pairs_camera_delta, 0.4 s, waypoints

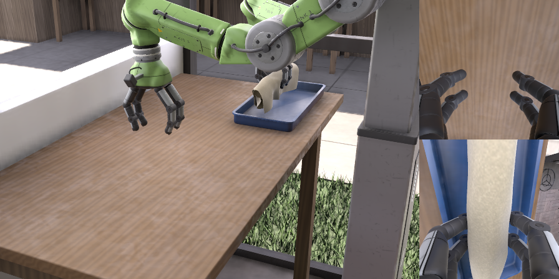R 214 -177 1752, 29 93 24, 86 -14 -49, 27, tips 19 -21 147, 18 22 147, -18 20 147, -18 -20 147. L -122 -35 1248, 8 93 35, -90 -9 43, 70, tips 18 43 147, 18 -43 147, -18 -43 147, -18 43 147. Base. Camera 1406, 0 -92 -39

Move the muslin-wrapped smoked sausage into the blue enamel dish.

R: position x=+11 y=+33 z=+8 rotation rx=+0.4 ry=-0.2 rz=+0.5 grip=-15 thumb thumb_x=+0 thumb_y=+3 thumb_z=-1 index index_x=+0 index_y=-3 index_z=-1 middle middle_x=+0 middle_y=-2 middle_z=-1 ring ring_x=+0 ring_y=+1 ring_z=+0 | L: position x=+0 y=+0 z=+0 rotation rx=+0.1 ry=+0.0 rz=+0.0 grip=+1 thumb thumb_x=+0 thumb_y=+1 thumb_z=+0 index index_x=+0 index_y=-1 index_z=+0 middle middle_x=+0 middle_y=+0 middle_z=+0 ring ring_x=+0 ring_y=+1 ring_z=+0 | base forward=+0 left=+0 turn_left=+0.0
